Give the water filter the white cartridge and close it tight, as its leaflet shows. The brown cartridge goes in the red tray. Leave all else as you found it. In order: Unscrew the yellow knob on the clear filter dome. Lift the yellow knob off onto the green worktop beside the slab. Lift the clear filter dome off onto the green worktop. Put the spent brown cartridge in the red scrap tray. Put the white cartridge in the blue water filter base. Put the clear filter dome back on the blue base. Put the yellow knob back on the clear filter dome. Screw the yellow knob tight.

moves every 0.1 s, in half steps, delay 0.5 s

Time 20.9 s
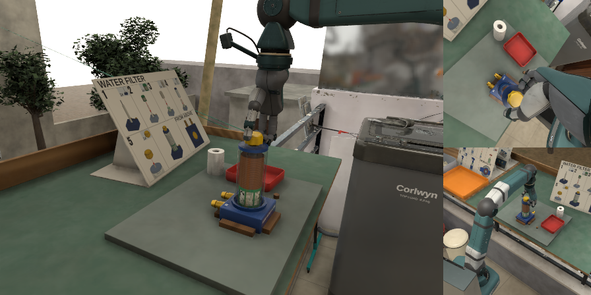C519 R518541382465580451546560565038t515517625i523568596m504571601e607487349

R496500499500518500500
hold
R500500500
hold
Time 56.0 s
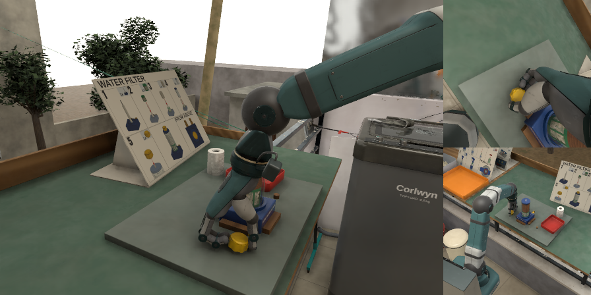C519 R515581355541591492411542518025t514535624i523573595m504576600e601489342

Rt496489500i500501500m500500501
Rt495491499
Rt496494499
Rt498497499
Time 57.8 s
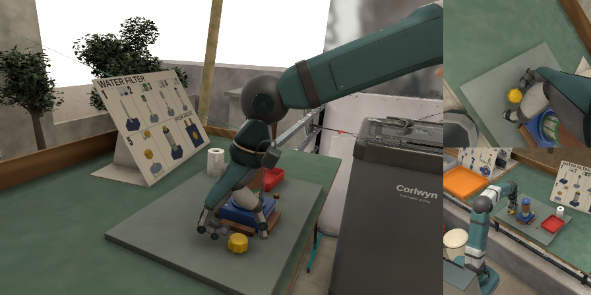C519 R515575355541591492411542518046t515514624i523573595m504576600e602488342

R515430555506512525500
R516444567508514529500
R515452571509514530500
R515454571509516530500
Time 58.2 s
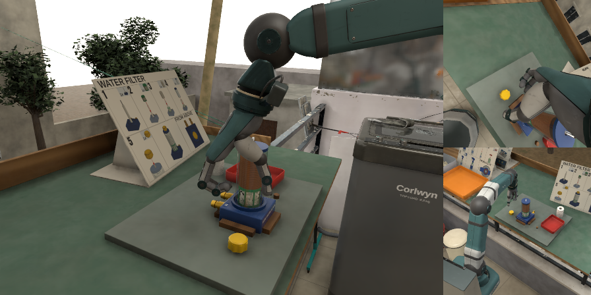C519 R514553356540591492411541519046t515514624i523573595m504576600e606486341

R514460562509514527500
R513470554510510523500
R510490536507506513500
R505508519503504505500
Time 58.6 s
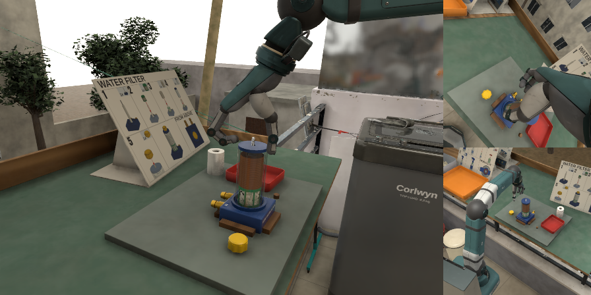C519 R516539368521598494407522529046t515514624i523573595m504576600e617482341

R501512508
R500506503502500501500
hold
hold
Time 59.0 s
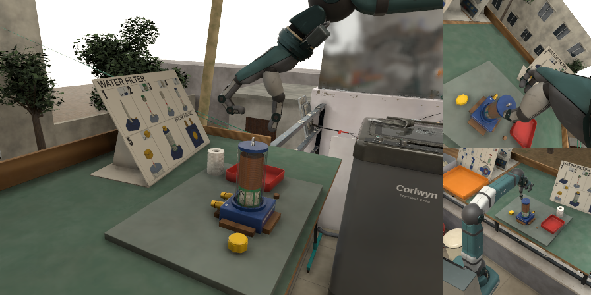C519 R519531380502600499408502539046t515514624i523573595m504576600e627480339

hold
Rt500497500i500501509m500501502
Rt500489501i500510524m500506511
Rt500481500i500525527m501517520
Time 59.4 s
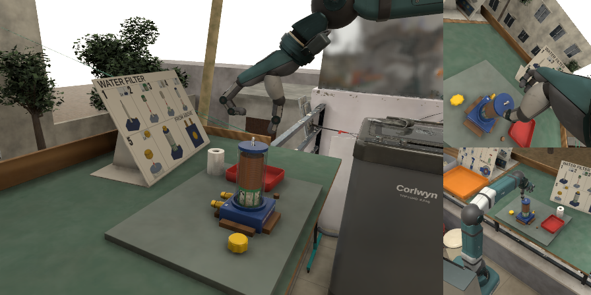C519 R519533382500600500408500539046t515514624i523573595m504576600e628480339

Rt500478498i500526518m502524520
Rt500484498i500520505m503522513
hold
Rm501506502
hold
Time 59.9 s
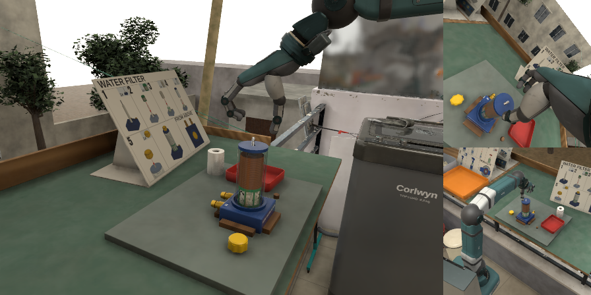C519 R519533382500600500408500539052t515510625i523576607m504578604e628480339

hold
hold
hold
hold
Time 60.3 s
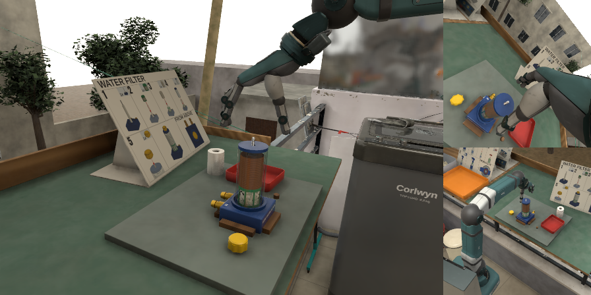C519 R519533382500600500408500539096t515488623i524606624m507606625e628480339

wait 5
R502514501t500506501i500496501m500496500
R502532501t500516502i500484502m500488500
R500548500i500485501
R500554500t500506500i500494500m500488500
R500548500t500503500i500498500m500495500
R500538500t500499500i500501500m500501500
R500520500t500506500i500496500m500499500
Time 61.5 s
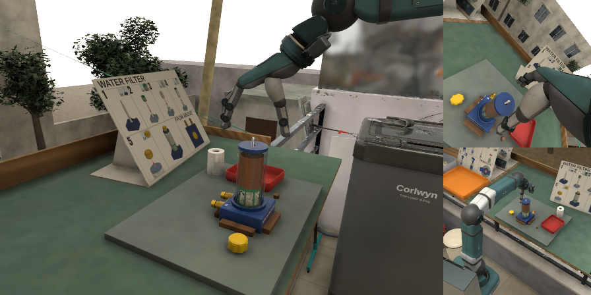C519 R519535382500600500408500539096t515491624i524603625m507605625e628480339

R500506500t500501500i500499500m500498500
Rt500506500i500498500m500495500
Rt500499500i500501500m500498500
Rt500504500i500495500m500495500
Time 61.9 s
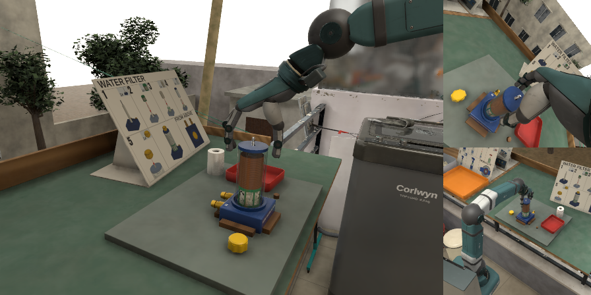C519 R519546382500600500408500539075t515502625i524592626m506592625e628480339

Rt500510500i500489500m500488500
Rm500488500
Rt500510500i500489500m500489500
Rt500498500i500500499m500499500
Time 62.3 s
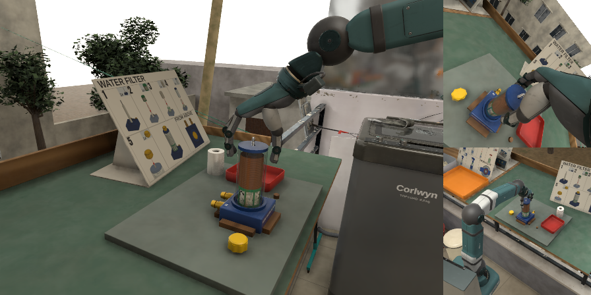C519 R519547382500600500408500539070t515505625i524590626m506591625e627480339

Rt501508499i500497499m500496498
Rt501520497i499493499m500492497
Rt502528495i499488499m500488497
R500498500t501525495
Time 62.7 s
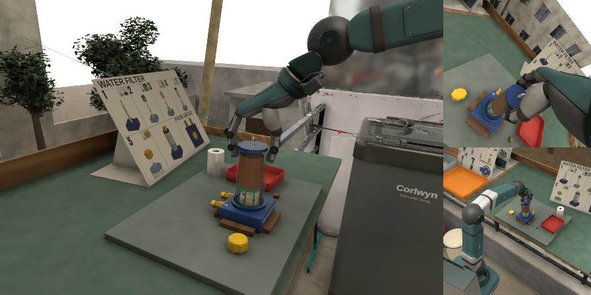C519 R519547382500600500408500539053t515512625i524581626m506580626e627480339

R500486500t501527495i499485498m500485497
R500472500
R501448498
R500428500
R500418500
R500414500
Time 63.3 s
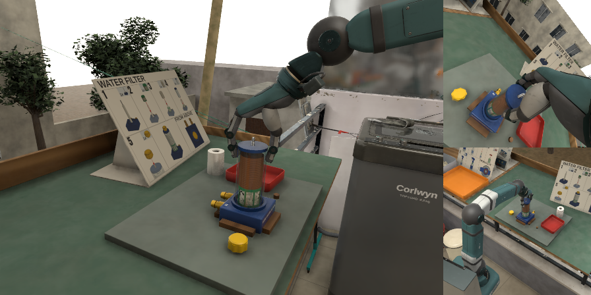C519 R519547382500600500408500539051t515514624i524580625m506579625e627480339

R500414500
R500416500
R499416502
R493422505t503527494
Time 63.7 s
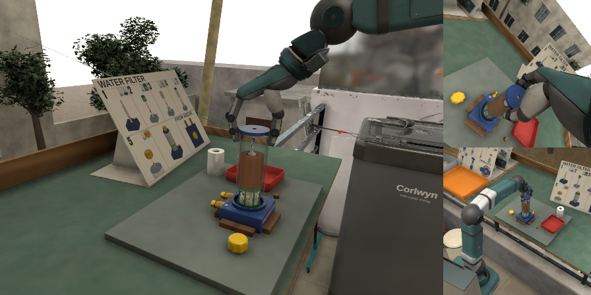C519 R519537382500600500408500539050t515514625i525579625m507579625e628480339

R482448513500502500500
R466480524
R448514536500502500500
R437538544500504500500
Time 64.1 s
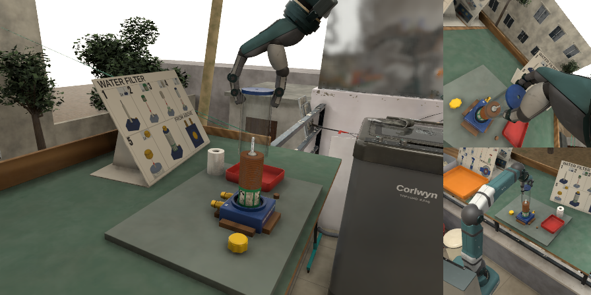C519 R519518382500600500408500539050t515514625i525579625m507579625e628480339

R431550548
R431556548
R438564543502502501500
R448574536
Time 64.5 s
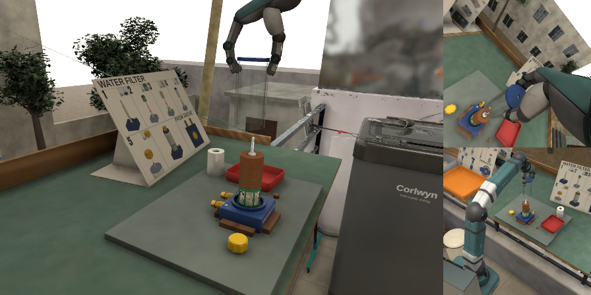C519 R516507384500600500408500540050t515514624i525579625m507579625e620482343

R464584525
R480592515499502502500
R492592507
R499582502
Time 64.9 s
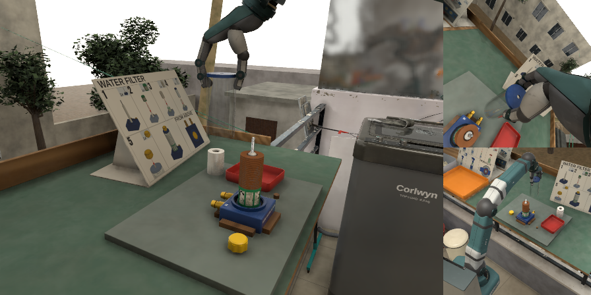C519 R502515393501600500409501542050t516514624i525579625m507579625e606487350

R503560500
R503538500
R501516498
R500504500
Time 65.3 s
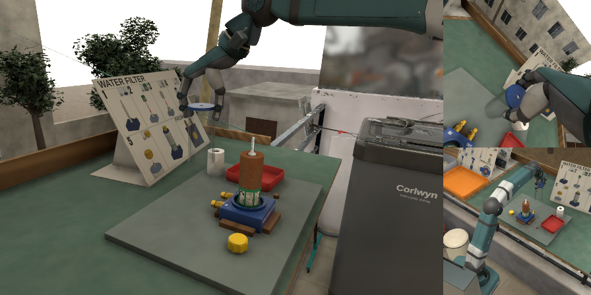C519 R492535400501600500410501543050t516514624i525579625m507579625e599492353

hold
hold
hold
R500508500
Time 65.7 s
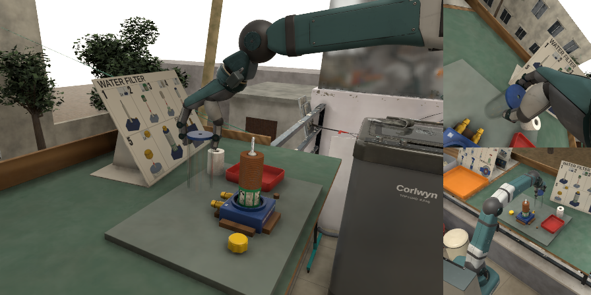C519 R492549400500600500410500543050t516514624i525579625m507579625e600491353

R503518500
R503524500
R502524501
R500520500
R500514500
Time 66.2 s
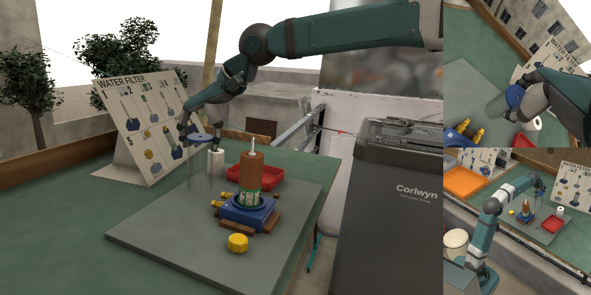C519 R492549400500600500410500543050t516514624i525579625m507579625e599492353

R500508500
hold
hold
Rt501514498i499493499m500493498
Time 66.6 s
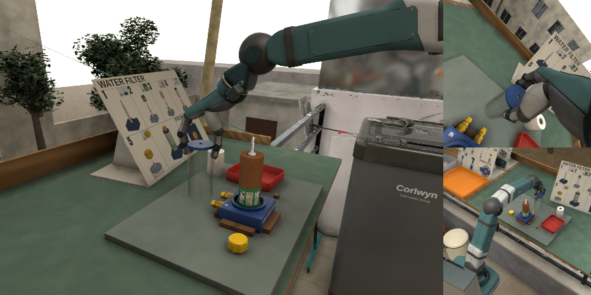C519 R492554400500600500410500543050t516514624i525579625m507579625e599492353

R500498500t500501500i500500501m500499500
R500486500t500498500i500502500m500502500
R500468500t500496500i500504500m500504500
R505438497t500491500i500510500m500510500
R513418493t500489500i499512500m500512500
R537424476500498500500t500493500i499507500m500508500
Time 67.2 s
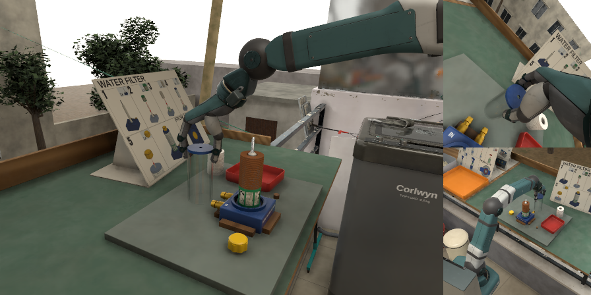C519 R492556400500600500410500543050t516513624i525579625m507579625e599492353

R562440457t500498500
R579456446500496500500
R582468442
R576478446498496499500t500501500
